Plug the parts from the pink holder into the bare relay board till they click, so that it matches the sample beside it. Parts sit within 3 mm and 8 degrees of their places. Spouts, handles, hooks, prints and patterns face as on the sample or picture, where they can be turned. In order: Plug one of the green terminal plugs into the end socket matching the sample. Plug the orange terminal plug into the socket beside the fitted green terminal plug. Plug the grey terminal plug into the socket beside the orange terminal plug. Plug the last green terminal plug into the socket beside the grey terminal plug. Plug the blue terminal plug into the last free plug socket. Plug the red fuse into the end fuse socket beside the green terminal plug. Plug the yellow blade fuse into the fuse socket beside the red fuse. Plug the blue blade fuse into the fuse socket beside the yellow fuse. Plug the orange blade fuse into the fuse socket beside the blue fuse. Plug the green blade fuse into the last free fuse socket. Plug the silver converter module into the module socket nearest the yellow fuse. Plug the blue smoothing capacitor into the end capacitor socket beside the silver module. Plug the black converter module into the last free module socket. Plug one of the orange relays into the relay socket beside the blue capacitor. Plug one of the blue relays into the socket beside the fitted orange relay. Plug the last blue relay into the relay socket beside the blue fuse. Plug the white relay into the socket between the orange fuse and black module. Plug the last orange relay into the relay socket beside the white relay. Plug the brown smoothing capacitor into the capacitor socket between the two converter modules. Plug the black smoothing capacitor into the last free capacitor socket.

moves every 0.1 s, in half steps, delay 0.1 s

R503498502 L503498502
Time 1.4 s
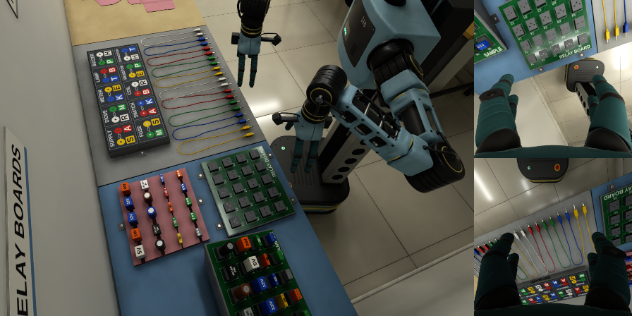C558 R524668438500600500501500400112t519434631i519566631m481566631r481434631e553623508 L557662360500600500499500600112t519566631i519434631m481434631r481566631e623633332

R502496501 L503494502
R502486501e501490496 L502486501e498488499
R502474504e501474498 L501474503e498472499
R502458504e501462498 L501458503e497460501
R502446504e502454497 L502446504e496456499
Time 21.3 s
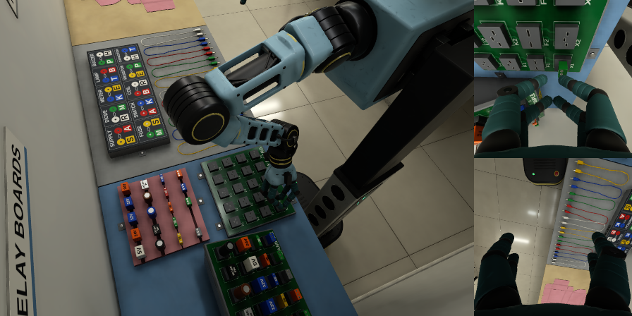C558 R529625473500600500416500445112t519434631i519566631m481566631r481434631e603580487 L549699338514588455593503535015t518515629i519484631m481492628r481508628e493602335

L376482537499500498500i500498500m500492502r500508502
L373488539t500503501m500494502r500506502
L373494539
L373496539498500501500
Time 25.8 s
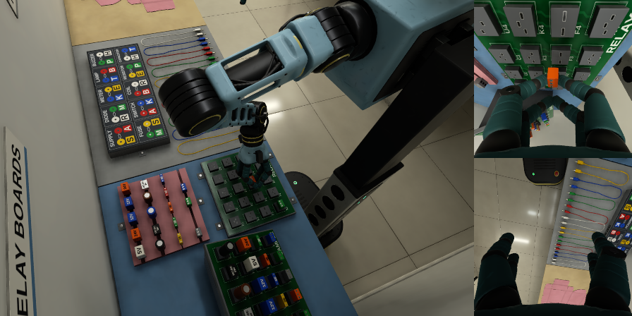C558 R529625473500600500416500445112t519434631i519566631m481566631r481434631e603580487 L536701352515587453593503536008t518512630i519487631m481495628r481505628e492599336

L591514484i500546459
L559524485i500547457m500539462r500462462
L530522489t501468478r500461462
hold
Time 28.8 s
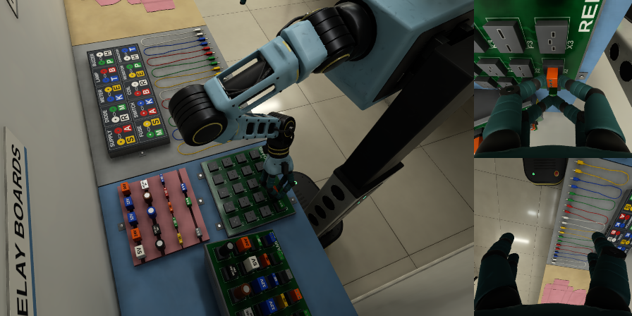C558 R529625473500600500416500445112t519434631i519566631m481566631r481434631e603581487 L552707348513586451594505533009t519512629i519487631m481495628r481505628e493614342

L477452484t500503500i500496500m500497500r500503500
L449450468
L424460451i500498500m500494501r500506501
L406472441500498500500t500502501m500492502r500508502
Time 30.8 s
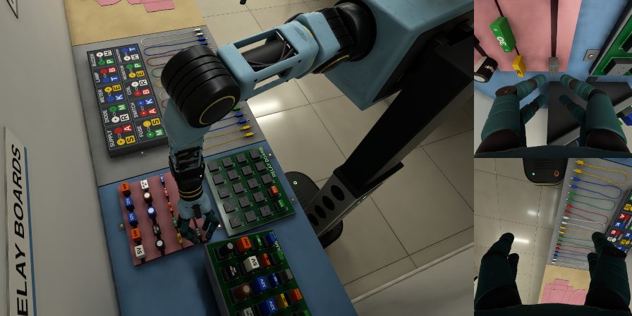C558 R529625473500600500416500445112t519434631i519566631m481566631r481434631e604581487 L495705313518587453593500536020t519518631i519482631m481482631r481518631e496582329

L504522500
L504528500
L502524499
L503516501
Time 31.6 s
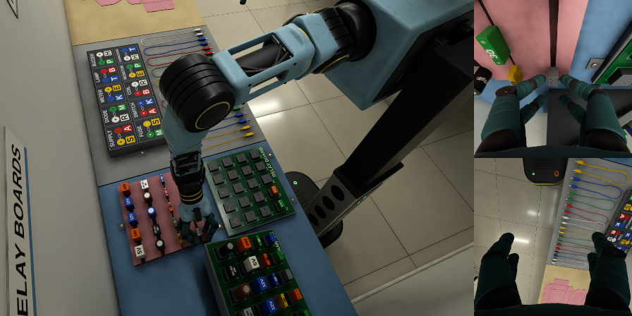C558 R529625473500600500416500445112t519434631i519566631m481566631r481434631e604581487 L495710313518587454593500536020t519518631i519482631m481482631r481518631e495587331

L503494501
L503486501t500491497i500513495m500513495r500487495
L506478504t500485493i500523489m500522489r500478489
L526470519t500484493i500524488m500521489r500479489
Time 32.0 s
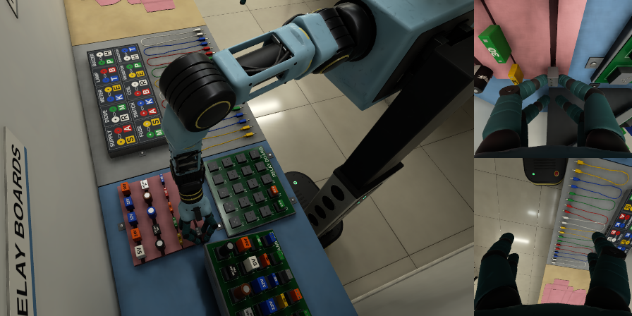C558 R528625473500600500416500445112t519434631i519566631m481566631r481434631e604581487 L495709314518587454593500536010t519513631i519486631m481491629r481508629e495586331

L548468540t500488494i500519491m500511494r500489494
L572470564t500491496i500516493m500508496r500492496
L590476580498500501500t500492497i500514494m500506497r500494497
L599482590
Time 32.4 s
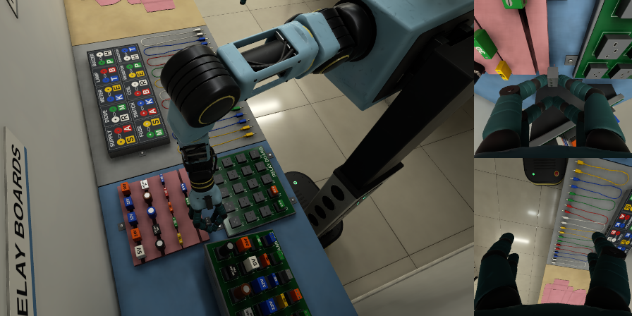C558 R529625473500600500416500445112t519434631i519566631m481566631r481434631e604581487 L503704321517587453593501536010t519512630i519487631m481494628r481506628e496582330

L602486593499500503500m500507497r500493497
L603488594
L605490594t500488495i500520491m500512494r500488494
L605492594499498503500t500477487i500535477m500527481r500474481
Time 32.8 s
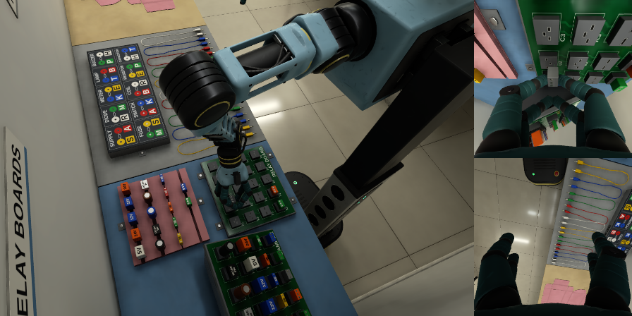C558 R529625473500600500416500445112t519434631i519566631m481566631r481434631e603581487 L521701338516587453593502536010t519513630i519487630m481494628r481506628e495586331

L602494593t500467477i500545460m500538465r500463465
L602498593i500545459r500463465
L597504586501500502500t500467477i500546458m500538464r500462464e492604561
L578516562t500468478
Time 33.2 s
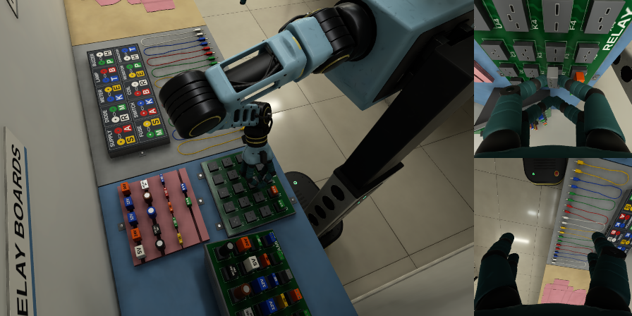C558 R529625473500600500416500445112t519434631i519566631m481566631r481434631e603581487 L538701354515586452593504537008t519511629i519487630m481495627r481504627e492600337

L550526535
L527522512
hold
L506502499
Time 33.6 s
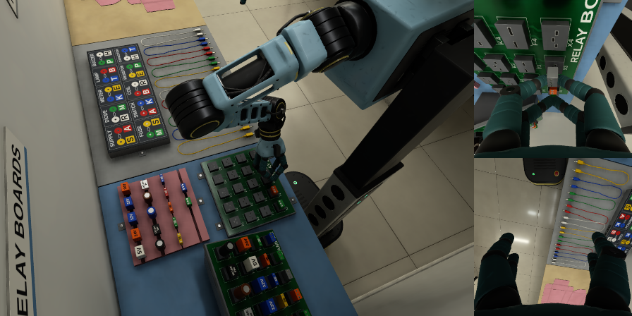C558 R529625474500600500416500445112t519434631i519566631m481566631r481434631e603580487 L547704361514587452593504536008t519511629i519488630m481495627r481504627e492613345

hold
hold
L503500497498504501500
L504502494498508501500
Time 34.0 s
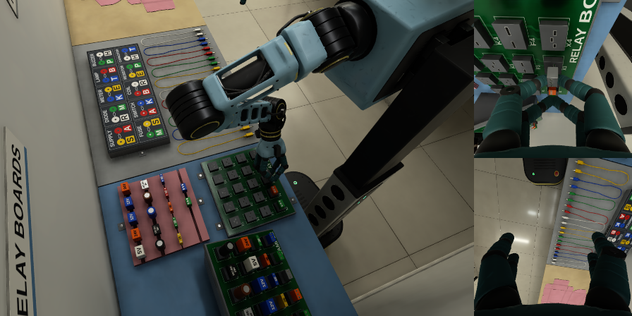C558 R529625473500600500416500445112t519434631i519566631m481566631r481434631e603580487 L547705360515587452593504536008t519511629i519488630m481495627r481504627e492614345

L505504491499508503500
L505506491
L504508494
L501510497500500500500
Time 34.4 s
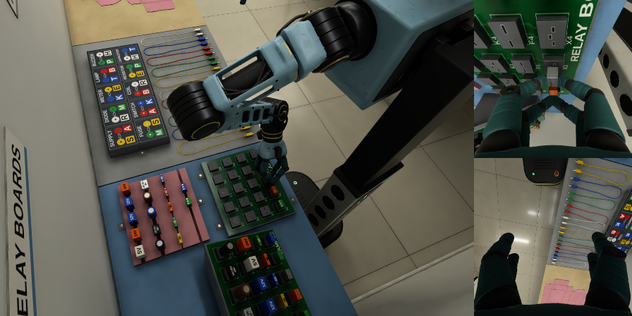C558 R529625473500600500416500445112t519434631i519566631m481566631r481434631e603580487 L547705359512587451594505533008t519511629i519488630m481495627r481504627e492615346

L501512497
L499514498
L499518498
L499520498
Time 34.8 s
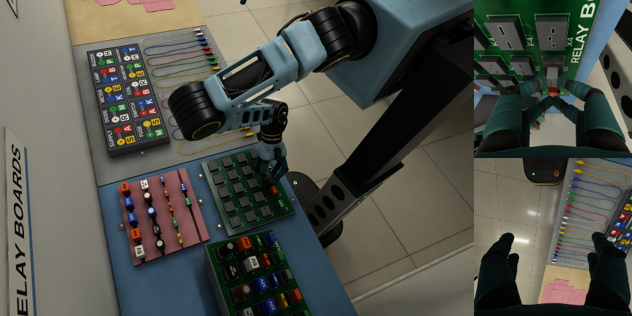C558 R529625474500600500416500445112t519434631i519566631m481566631r481434631e603580487 L547707359512587451594505533007t519511629i519487630m481495627r481504627e492616346

hold
hold
L501506497
L502502499
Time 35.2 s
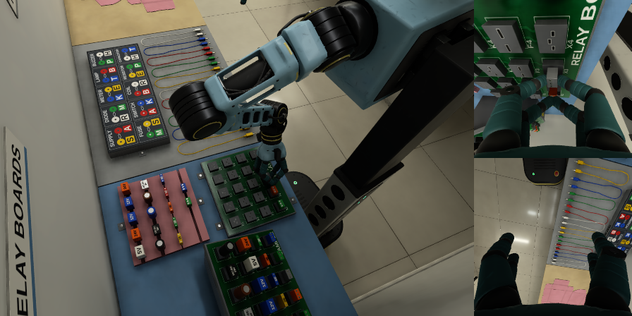C558 R529625474500600500416500445112t519434631i519566631m481566631r481434631e603580486 L547708359512587452594505533007t519511629i519487630m481495627r481504627e493616346

L502500499
hold
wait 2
L502500499t500482491i500528484m500522485r500478485
L502496499t500501500i500501500m500499500r500499500
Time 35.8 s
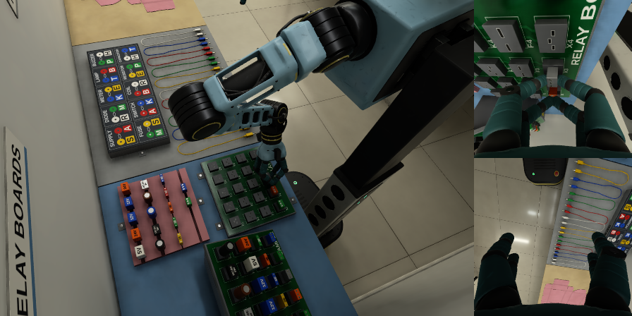C558 R529625473500600500416500445112t519434631i519566631m481566631r481434631e603581487 L547707359512587451594505533008t519511629i519487630m481495627r481504627e493616346

L502484499t500502500i500498500m500498500r500502500
L498470496t500503500i500497500m500497500r500503500
L475456489
L446452478
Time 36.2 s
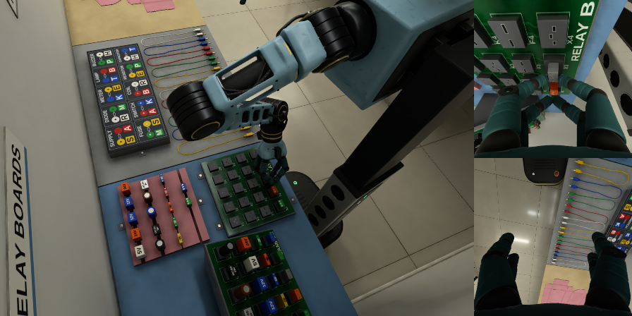C558 R529625473500600500416500445112t519434631i519566631m481566631r481434631e603580487 L547704359512587451594505533014t519515629i519484631m481492628r481507628e492615345

L416460467i500499500m500495501r500505501
L398474462499498498500t500502501i500498500m500493502r500508502
L387486458501498497500t500503502m500492503r500508503
L387492456501498497500m500494502r500506502
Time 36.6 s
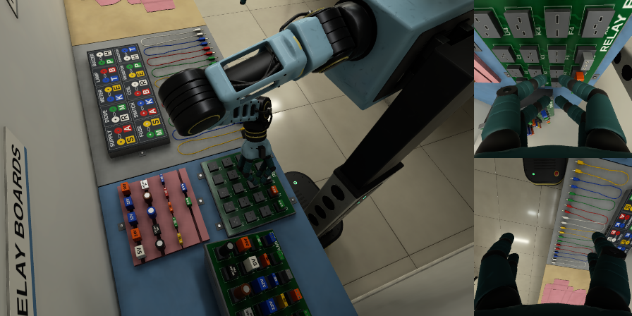C558 R529625473500600500416500445112t519434631i519566631m481566631r481434631e603580487 L532698354513586452594504533017t519516630i519483631m481487629r481513629e491600337

L385496457r500504502
L385500457500498500500t500501500m500497501r500503501
L385504457500498500500
L385508457501498497500
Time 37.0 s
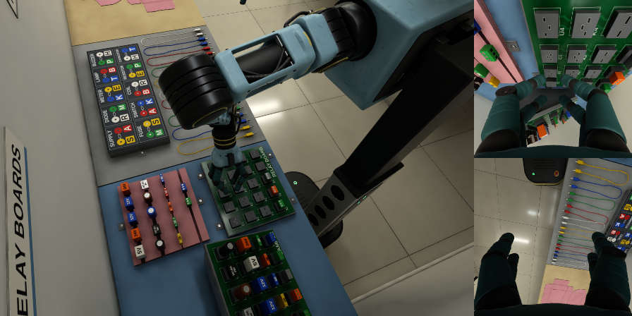C558 R529625473500600500416500445112t519434631i519566631m481566631r481434631e603580487 L511698346515586452594503535020t519518631i519482631m481482631r481517631e494587332

L387516458
L394522459502498499500
L416530467
L442532478500498500500
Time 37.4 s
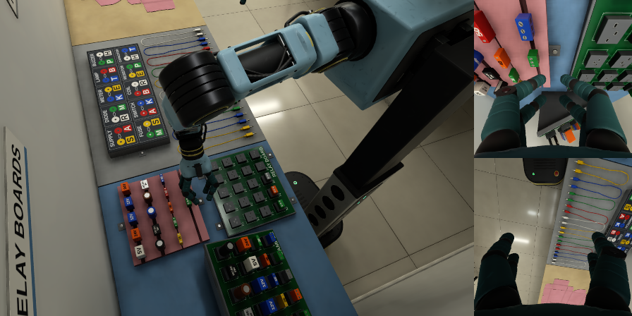C558 R529625473500600500416500445112t519434631i519566631m481566631r481434631e604580487 L492701339518587453593501536020t519518631i519482631m481482631r481518631e495585331

L471524489
L489512496
hold
L504500498
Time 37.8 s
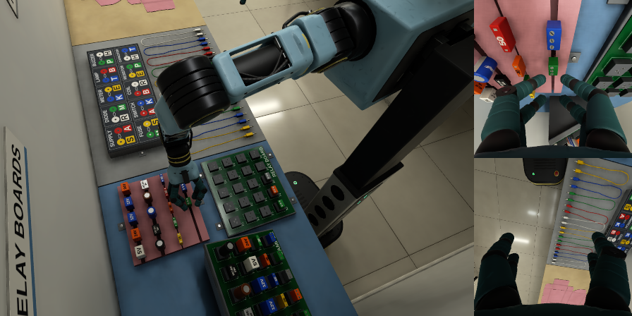C558 R528625473500600500416500445112t519434631i519566631m481566631r481434631e604580487 L486705337518586453593500537020t519518631i519482631m481482631r481518631e493589333

hold
L504500498
L503510501
L503520501
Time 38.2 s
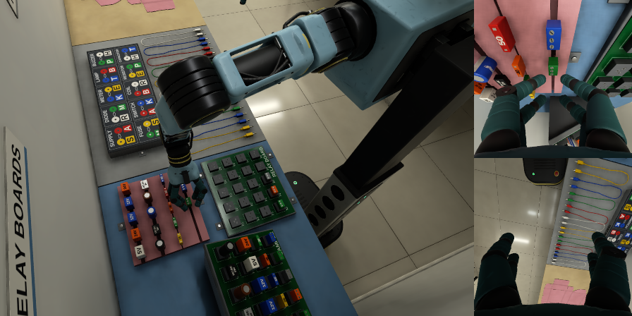C558 R529625473500600500416500445112t519434631i519566631m481566631r481434631e604580487 L486705337518586453593501537020t519518631i519482631m481482631r481518631e493589333

L503526501
L502524499
L503516501502502499500
L502508499
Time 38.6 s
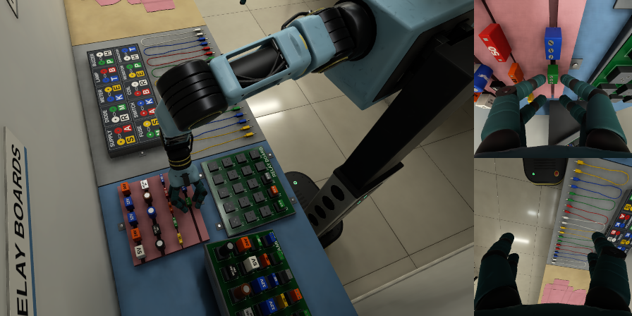C558 R529625473500600500416500445112t519434631i519566631m481566631r481434631e604580487 L486710337518586453593500537020t519518631i519482631m481482631r481518631e492592334

hold
Lt500495500i500504500m500505500r500495500
hold
L502494499i500504500
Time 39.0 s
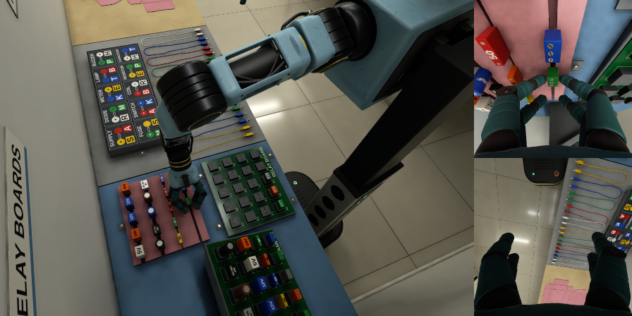C558 R529625473500600500416500445112t519434631i519566631m481566631r481434631e604580487 L486710337518587453593500536017t519516631i519483631m481483631r481516631e492593335

L502486499t500496498i500506498m500506498r500494498
L507478501t500488495i500518492m500518492r500482492
L526470515t500481491i500528485m500527485r500473485
L551466530r500478487
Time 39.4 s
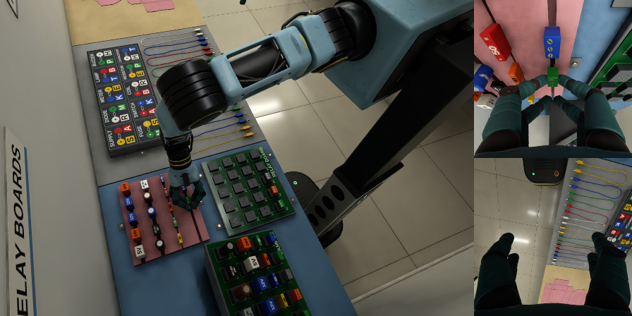C558 R528625473500600500416500445112t519434631i519566631m481566631r481434631e604580487 L486708337518587453593500536010t519513630i519487630m481494628r481506628e493591334

L578470548499500503500t500484492i500525487m500517490r500483490
L599476561t500486494i500522489m500514492r500486492
L610482570499500503500t500488495i500520491m500512494r500488494
L612484571i500519491m500511494r500489494
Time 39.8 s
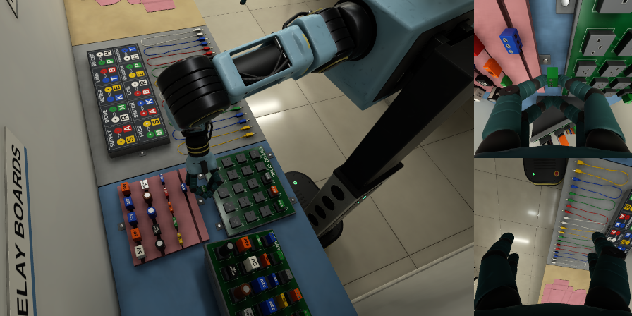C558 R529625473500600500416500445112t519434631i519566631m481566631r481434631e604581487 L499703346517587453593501536009t519512630i519487630m481494628r481505628e493589333

L614488570499498503500t500489496i500518492m500511495r500490495
L614490570t500486494i500523489m500515492r500485492
L615492572t500475486i500537475m500529479r500471479
L613494572498498501500t500467477i500546460m500538465r500462465e488576551
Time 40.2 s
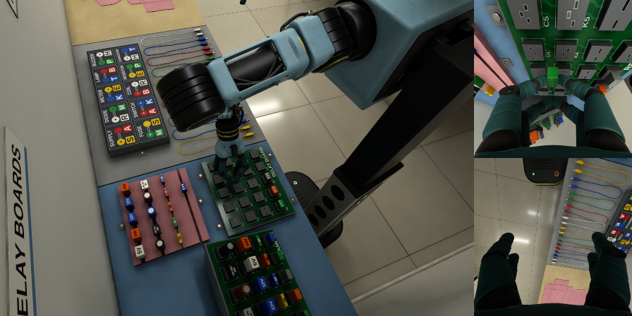C558 R529625473500600500416500445112t519434631i519566631m481566631r481434631e603580487 L519701358515587453593503536009t519512630i519487630m481494628r481505628e492595336

L612498571499500503500i500546459m500538464r500462464
L603504566499500503500i500546458
L581516545
L555524521t499468478
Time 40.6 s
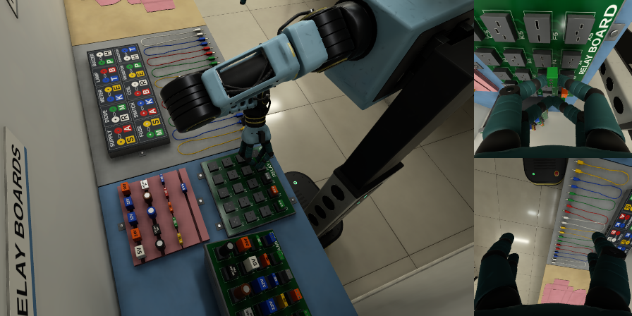C558 R529625474500600500416500445112t519434631i519566631m481566631r481434631e603580487 L538701370514586452593505536008t519511629i519487630m481495628r481504627e490610346

L530522504
hold
hold
hold
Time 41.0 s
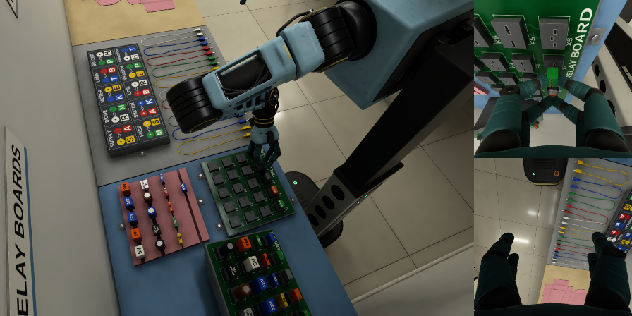C558 R529625473500600500416500445112t519434631i519566631m481566631r481434631e603580487 L543705372514586452593505536008t518511629i519487630m481495628r481504627e491617350

hold
L502500499504498498500
L501502497
L502504495504498498500
L504506494
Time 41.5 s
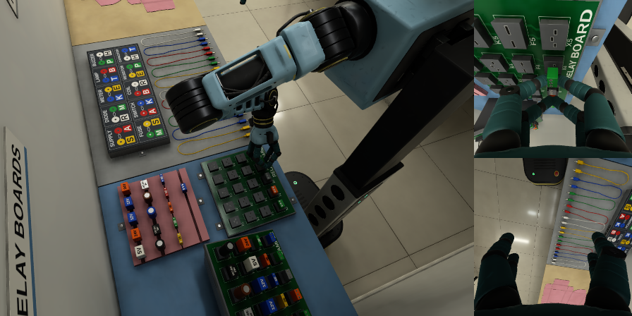C558 R529625474500600500416500445112t519434631i519566631m481566631r481434631e603580487 L542705372515587453593504537008t518511629i519487630m481495628r481504627e491616350

L504508494
L503510497
L501512497
L501514497
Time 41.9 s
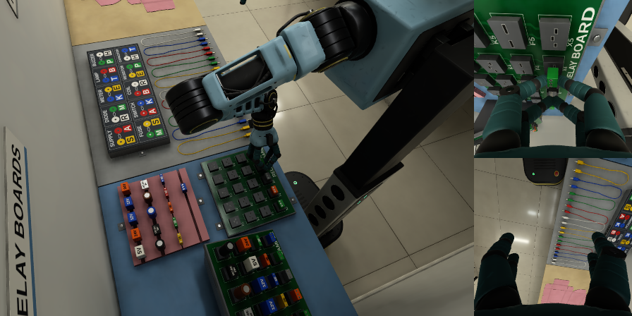C558 R529625473500600500416500445112t519434631i519566631m481566631r481434631e603580487 L543706371516587454593503537008t518511629i519487630m481495628r481504627e491616349

L501516497
L501518497
hold
hold
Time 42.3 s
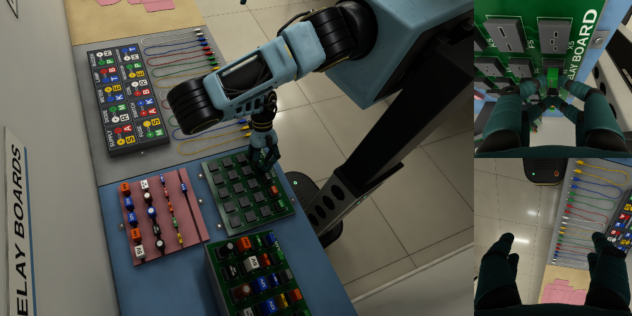C558 R529625473500600500416500445112t519434631i519566631m481566631r481434631e603580487 L543708371516587454593503537007t518511629i519487630m481495628r481504627e491617350

L501506497
L502502499
L502500499
hold
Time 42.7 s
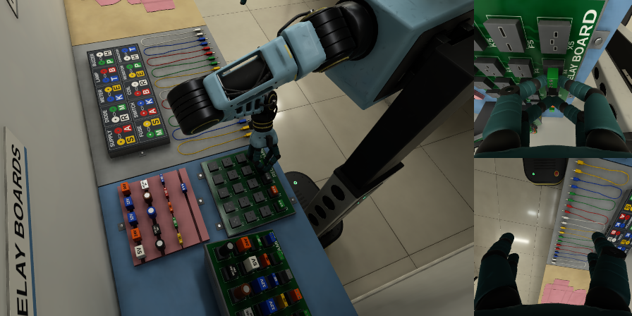C558 R529625473500600500416500445112t519434631i519566631m481566631r481434631e603581487 L543708371516587454593503538007t518511629i519487630m481495628r481504627e491617350

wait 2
L502500499t500482491i500528484m500523485r500478485
L502496499t499500500i500501500m500501500r500501500
L502484499t500502500i500498500m500498500r500502500
L498470496t500503500i500496500m500496500r500503500
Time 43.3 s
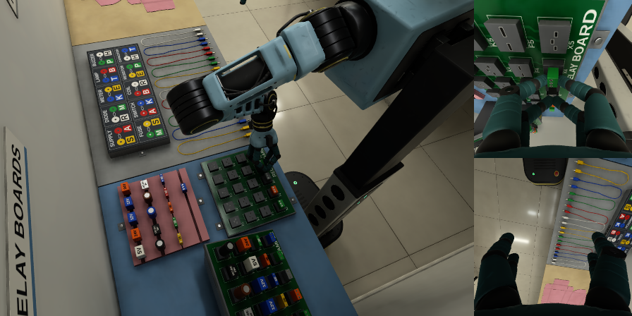C558 R529625473500600500416500445112t519434631i519566631m481566631r481434631e603580487 L543707371516587454593503537011t518513630i519486631m481494628r481506628e491617350

L475454489
L446450478i500499500
L417460467t500501500m500495501r500506501
L398474462499500498500t501502501i500499500m500493502r500508502
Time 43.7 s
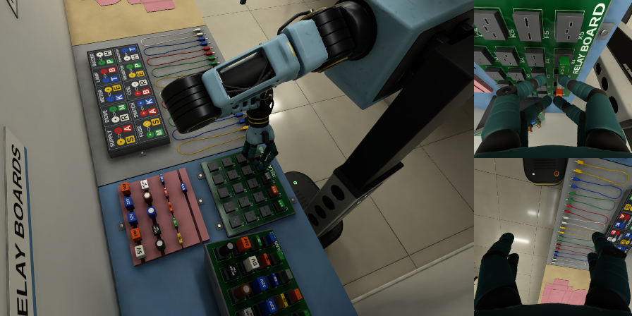C558 R529625473500600500416500445112t519434631i519566631m481566631r481434631e603580487 L537700369516587454593503537016t518515630i519483630m481491628r481508628e490610346

L387484458t501503501m500493502r500508502
L385490457i500498501m500494502r500506502
L384496455
L386500454500502500500
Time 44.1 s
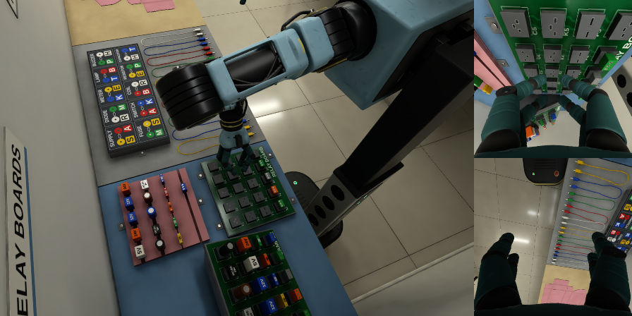C558 R528625473500600500416500445112t519434631i519566631m481566631r481434631e603580487 L517697362517587454593501538019t519518631i519482631m481483630r481516630e491596337

L385504457r500502501
L385508457500502500500
L387516458
L394522459
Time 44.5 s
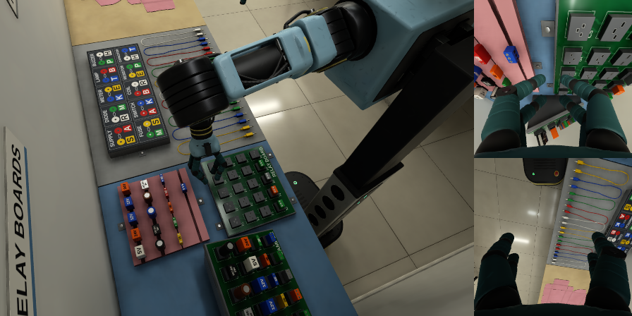C558 R529625473500600500416500445112t519434631i519566631m481566631r481434631e604580487 L496698354518587454593501537021t519518631i519481631m481482631r481518631e493590334

L417530467498502501500
L444534477
L473526488m500499500
L489514496
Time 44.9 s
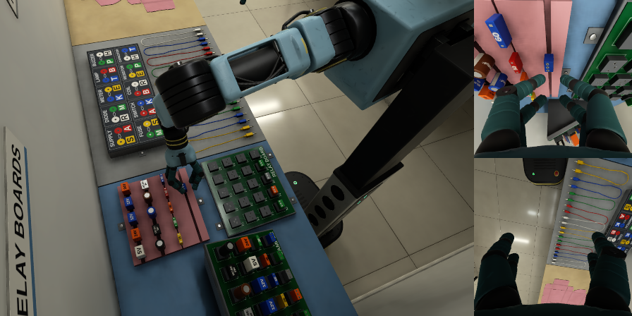C558 R528625473500600500416500445112t519434631i519566631m481566631r481434631e604580487 L482704349518586453593500537021t519518631i519481631m481482631r481518631e492592335

hold
L504500498500500500500
L504498498
hold
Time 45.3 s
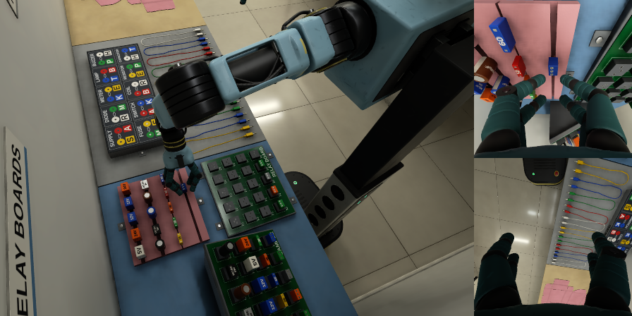C558 R529625473500600500416500445112t519434631i519566631m481566631r481434631e604580487 L481705348518586453593500536021t519518631i519481631m481481631r481518631e491594336

L502500499
L503510501
L504520500
L504526500
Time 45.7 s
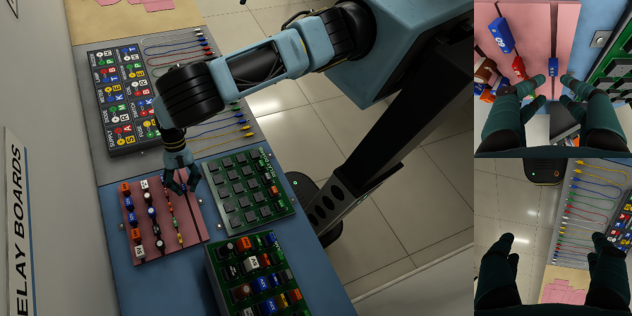C558 R529625473500600500416500445112t519434631i519566631m481566631r481434631e604580487 L481706348518586453593500536021t519518631i519481631m481481631r481518631e491594336

L502524499
L502516499
L502510499
hold
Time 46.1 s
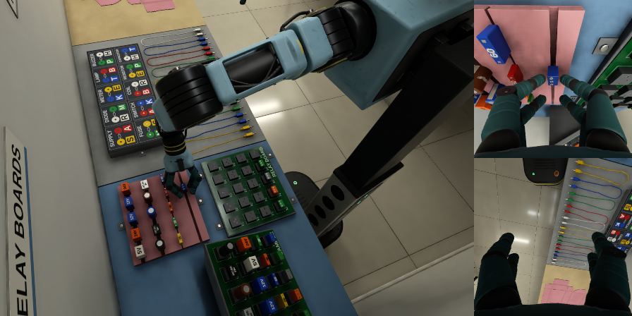C558 R528625473500600500416500445112t519434631i519566631m481566631r481434631e604580487 L481710348518586453593500537021t519518631i519481631m481481631r481518631e491597338

Lt500496500i500506500m500504500r500495500
L502496499
L502494499t500496500m500504500r500495500
L503486501t500497499i500507498m500505499r500494498
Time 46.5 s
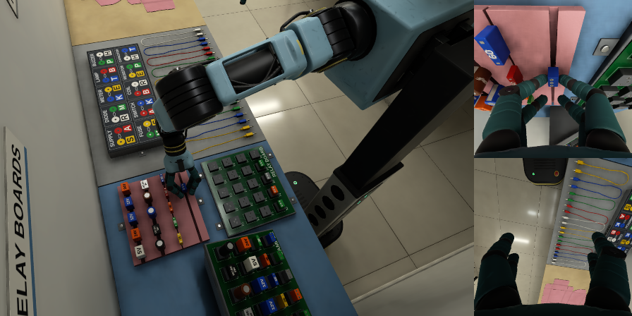C558 R529625473500600500416500445112t519434631i519566631m481566631r481434631e604580487 L481710348518586453593500536013t519515631i519485632m481484631r481515631e491598338

L508478503t500487494i500521489m500520491r500480490
L526470515t500479489i500533480m500531482r500469481
L551466530
L578468548i500530482m500521487r500479487
